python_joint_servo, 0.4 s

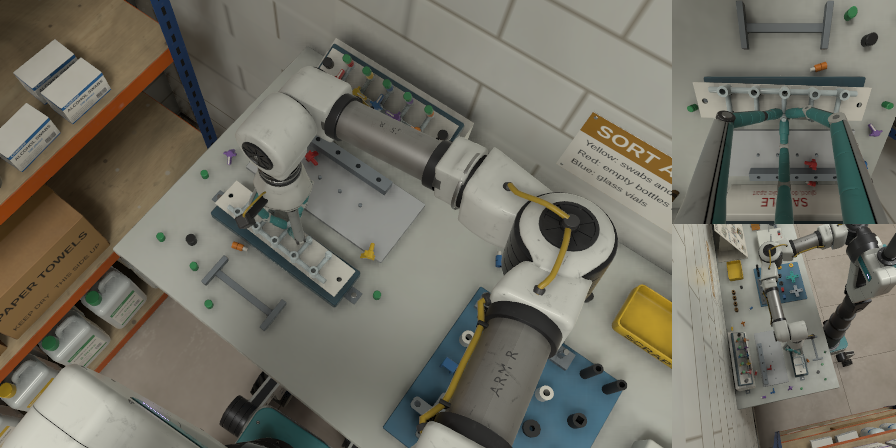R joints 84 5 -99 91 -96 81 -148, 388 149 61, -1 0 -100, 57 82 0, 5, tips 0 -9 197, 7 5 198, -8 5 198. Torso joints 489. Base. Camera 100 -121 1006, 32 20 -92, 54 -84 0
arm.servo_j([1.461, 0.083, -1.720, 1.590, -1.684, 1.416, -2.580])
arm.gripper.move(0.005)
arm.move_thumb(0.000, -0.009, 0.197)
arm.move_index(0.007, 0.005, 0.198)
arm.move_middle(-0.008, 0.005, 0.198)
torso.move(0.489)
base.move(0.000, 0.000, 0.000)

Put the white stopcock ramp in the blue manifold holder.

arm.servo_j([1.445, 0.095, -1.727, 1.600, -1.705, 1.384, -2.604])
arm.gripper.move(0.037)
arm.move_thumb(0.000, 0.016, 0.186)
arm.move_index(-0.026, -0.013, 0.179)
arm.move_middle(0.025, -0.016, 0.178)
